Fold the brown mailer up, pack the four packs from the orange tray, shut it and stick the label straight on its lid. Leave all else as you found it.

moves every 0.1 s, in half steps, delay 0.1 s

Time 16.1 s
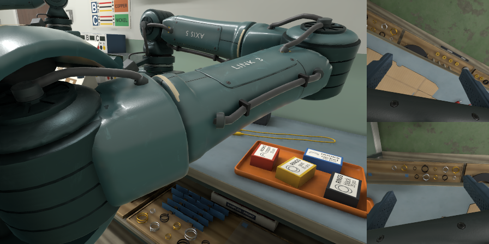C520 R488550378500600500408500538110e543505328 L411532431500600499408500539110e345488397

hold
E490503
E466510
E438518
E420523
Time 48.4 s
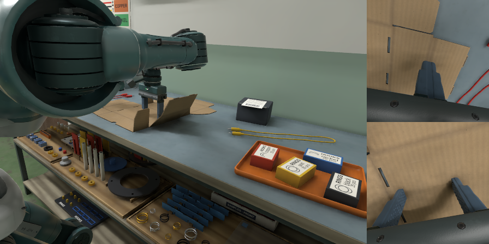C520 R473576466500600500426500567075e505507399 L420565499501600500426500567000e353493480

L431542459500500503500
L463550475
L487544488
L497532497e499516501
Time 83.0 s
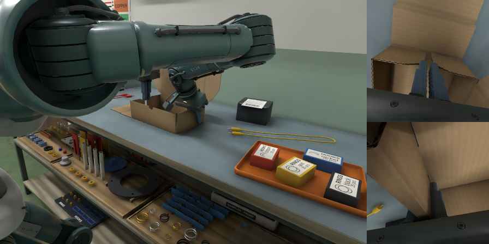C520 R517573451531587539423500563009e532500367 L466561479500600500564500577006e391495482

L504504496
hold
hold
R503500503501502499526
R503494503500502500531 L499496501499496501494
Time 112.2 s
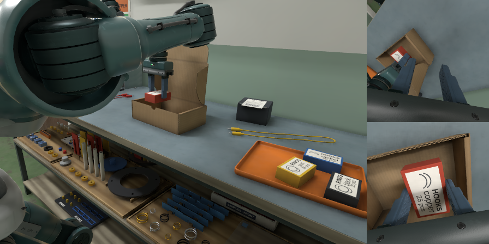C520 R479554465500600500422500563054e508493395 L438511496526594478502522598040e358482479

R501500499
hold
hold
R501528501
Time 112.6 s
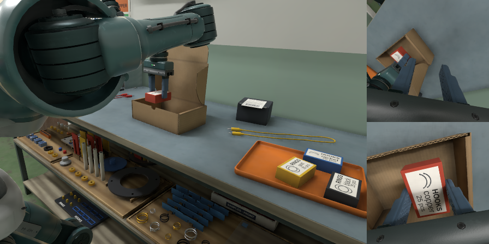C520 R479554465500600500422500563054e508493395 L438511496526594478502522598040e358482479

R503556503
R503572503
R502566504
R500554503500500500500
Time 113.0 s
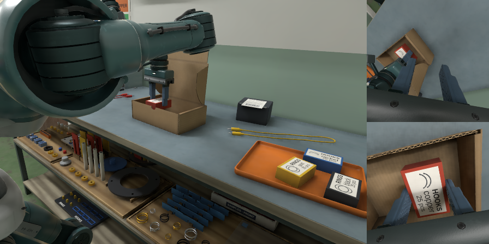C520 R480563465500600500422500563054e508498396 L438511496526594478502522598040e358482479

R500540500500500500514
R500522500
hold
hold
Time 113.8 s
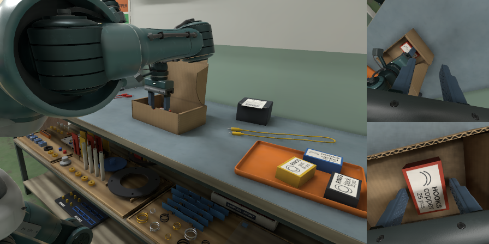C520 R480568465500600500422500563068e508500397 L438511496526594478502522598040e358482479

R489408442
R518444418499502501500
R554474402e574472416
R575490395499504501500
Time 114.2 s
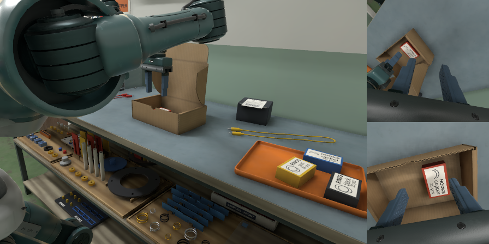C520 R479549455500600501423500563068e515489388 L438511496527594478502522598040e358482479

R579494393
R582496396499504499500
R585496399499504499509
R590498403497504500500
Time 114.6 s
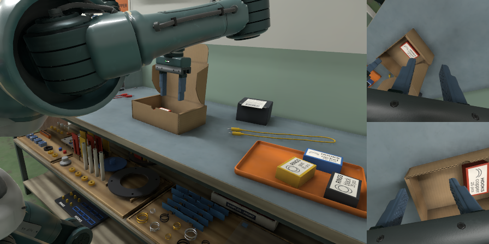C520 R495547433500600501424499565068e530487366 L438511496527594478502522598040e357482479

R594502407499504501500e532510385
R600506413499506501500e523512386
R603506415497506500500e516520391
R603506418499506499500e507522399
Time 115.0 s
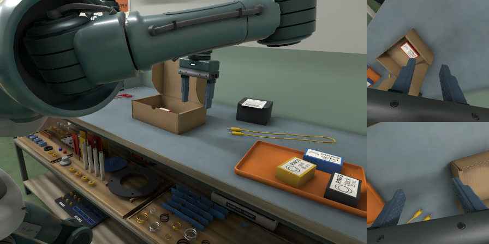C520 R514547414499600501426499568077e537489342 L438511496527594478502522598040e358483479

R603506418499506499500e500520404
R603506418500508500500
R603504418
R601506420499506499500
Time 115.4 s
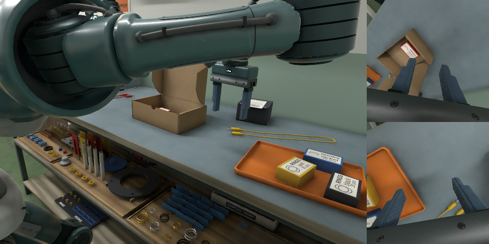C520 R536548397499600500430499571077e538494322 L438511496527594478502522598040e358482479

R600504418499506499500
R601506417499508499500
R600508421500506500500
R585520434500506500500
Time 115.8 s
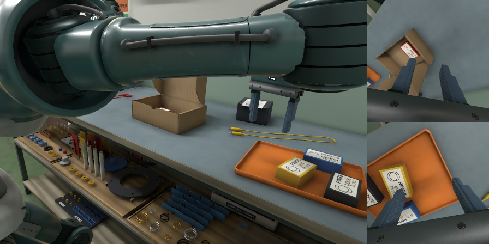C520 R557549380500600500433500574077e535499308 L438511496527594478502522598040e358482479

R564528450
R533520474
R511508491
hold
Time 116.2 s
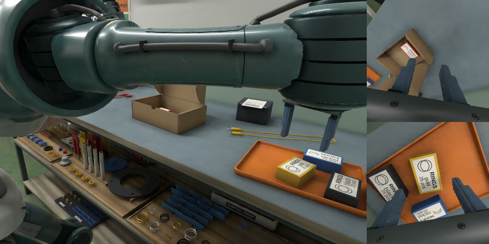C520 R570553369499600500435499576077e534502304 L438511496526594478502522598040e358482479

hold
hold
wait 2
R499500501
hold
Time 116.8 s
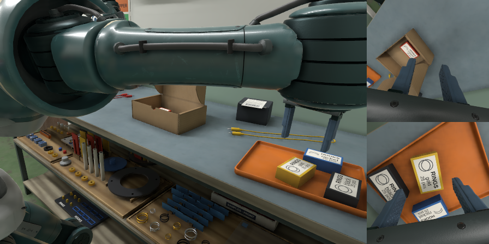C520 R571553369500600500435500576077e534502304 L438511496526594478502522598040e358482479

R499500501
hold
hold
R500544500500502500500e499500499
R499586501
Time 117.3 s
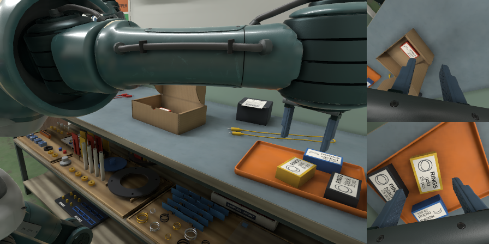C520 R570554369500600500435500576077e534502304 L438511496526594478502522598040e358482479

R497594500
R499574499500500500460
R500540500500500500460
R500514500500500500460
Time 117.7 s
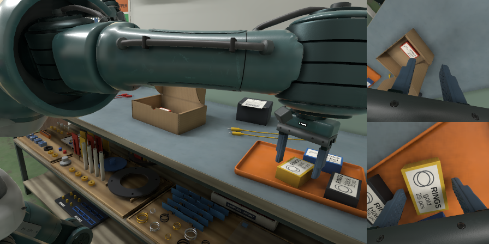C520 R570571369499600500435500576071e534504304 L438511496526594478502522598040e358482479

R500500500501500499460
R500498500501500499460
R500500500500500500490
R500490500500500500490
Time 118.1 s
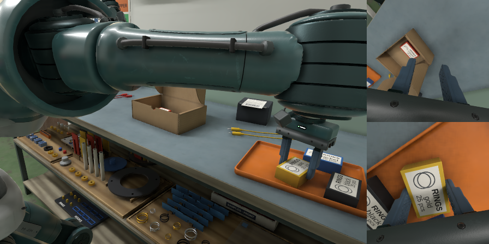C520 R570572369500600500435500576054e534504304 L438511496526594478502522598040e358482479

R497446503500500500490
R489400509
R460400531500498500500
R428428556499494501500
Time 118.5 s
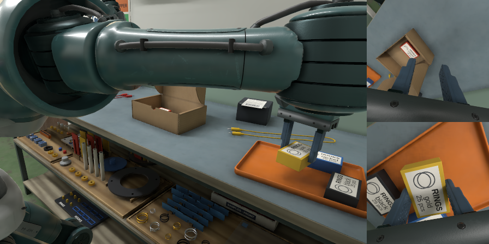C520 R568559370500600501436500576054e534503304 L438511495526594478502522598040e358482479

R407460574497494500500e512474539
R399478583500494500500
R396488583500494500500 L500500500
R396490583501492501500
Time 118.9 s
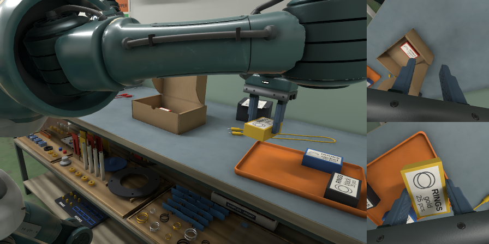C520 R549551386500600500432500574054e536498311 L438511496526594478502522598040e358482479

R395490585501492501500
R395488585501494501500e508472590
R396488583499494501500e502470599
R399488583500494500500e496472603
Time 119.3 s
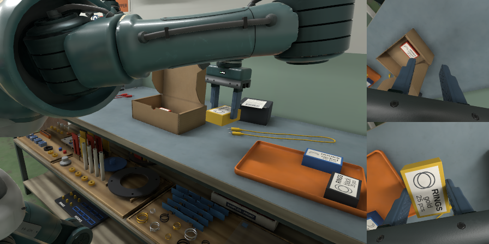C520 R527549403500600500429500570054e538494327 L438511496526594479502522598040e358482479

R397490585501492501500e489480608
R400490587501492501500e479480612
R409494596501494501500e469484617
R422498605500494500500e459488618
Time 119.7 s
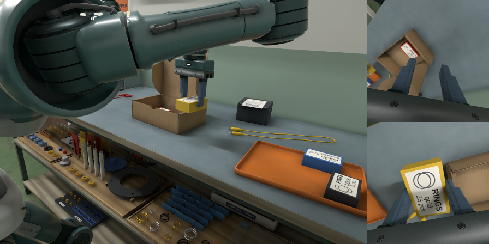C520 R507547421500600499425500566054e536488349 L438511496526594479502522598040e358482479

R435504615500494500500
R451512616
R476528598503496500500
R502540571
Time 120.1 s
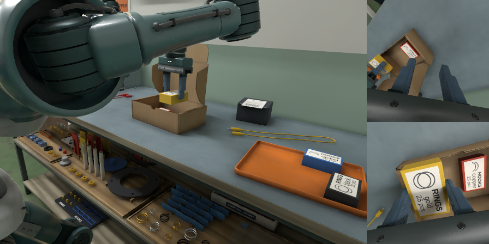C520 R494549445500600499423501564054e526488374 L438511496526594479502522598040e358482479

R512530536
R509512514
hold
hold
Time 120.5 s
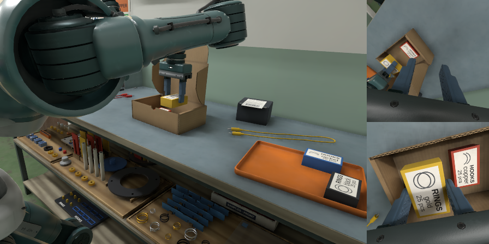C520 R495554452500600500422500563054e522492382 L438511496526594479502522598040e358482479

hold
hold
R503498497
hold
hold
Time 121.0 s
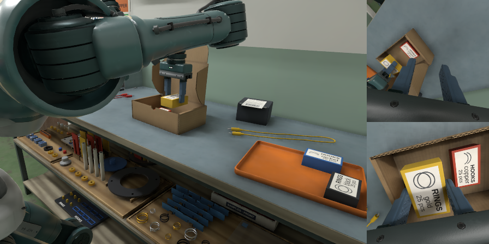C520 R495554451500600500423500563054e522492381 L438511496526594478502522598040e358482479

hold
R501528501
R503556503
R503572503
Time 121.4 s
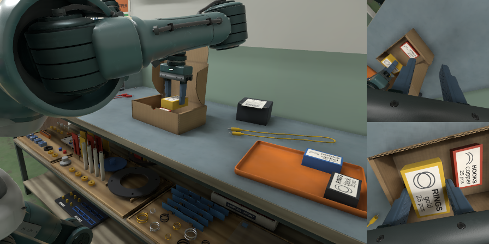C520 R495557451500600500423500563054e522493381 L438511495527594479502522598040e358482479

R503566503
R501554501
R501540501500500500514
R500520500
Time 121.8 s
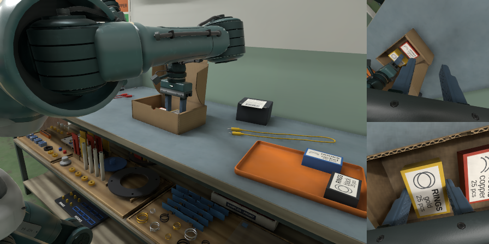C520 R496570452500600500422500563054e522500383 L438511496526594478502522598040e358482479

R499508499
hold
R500492500
R500444500
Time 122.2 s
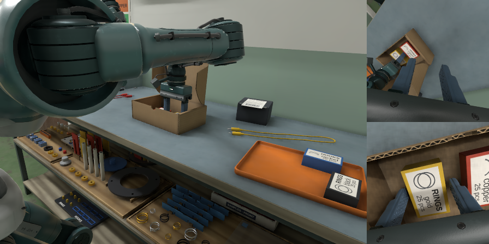C520 R496572452500600500422500563068e522501383 L438511496526594478502522598040e358482479

R497396494500502500500e501442487
R488386466500504500500e511430469
R486410434500510500500
R510444405500524500500
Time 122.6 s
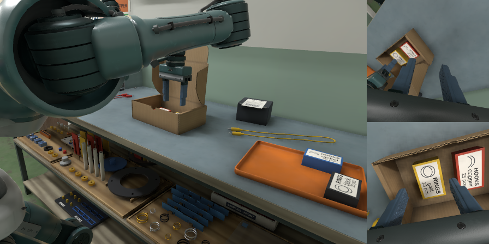C520 R494553447500600500424500565068e523492380 L438511496527594478502522598040e358482479

R544470390499536501509
R572488389499544501500
R588494399499546501500
R604500417497548500500e530506393
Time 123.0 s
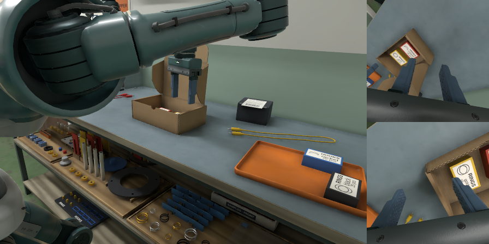C520 R504547426500600501443499582077e533487360 L438511495527594478502522598040e358482479

R617504432497548500500e520510406
R624506442499548501500e513514416
R626506443500548500500
R625506445499546499500
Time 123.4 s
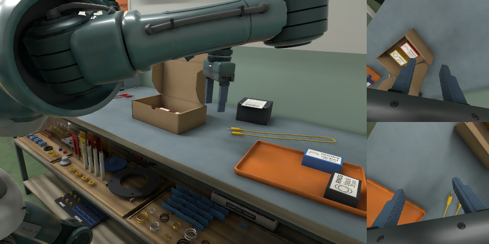C520 R528547412499600500474499597077e538489339 L438511496527594478502522598040e358482479

R625504445499546499500
R625504447500548500500
R625504447500548500500e499508472
R623504446500546500500e500504483
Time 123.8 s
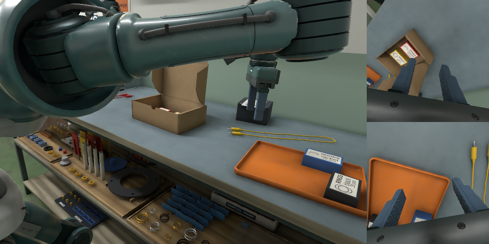C520 R554548400499600500509500600077e538493328 L438511496527594478502522598040e358482479

R623504446499546499500e500504494
R625506445499548499500e502506507
R620508449499546499500
R601518458501538499500
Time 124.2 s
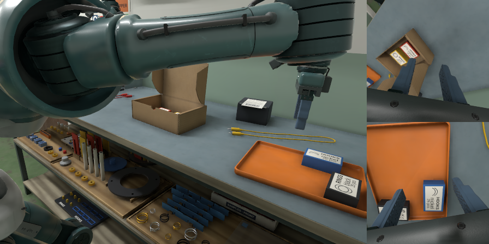C520 R580549389499600500541501591077e538494326 L438511496527594479502522598040e358483479

R577528468501528499500
R543522483500516497500
R517508497
hold
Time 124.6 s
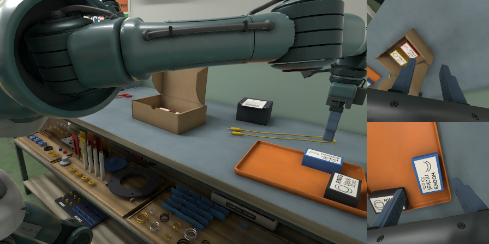C520 R594553383499600500557500582077e539497331 L438511496526594479502522598040e358483479

hold
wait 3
R499500501
hold
hold
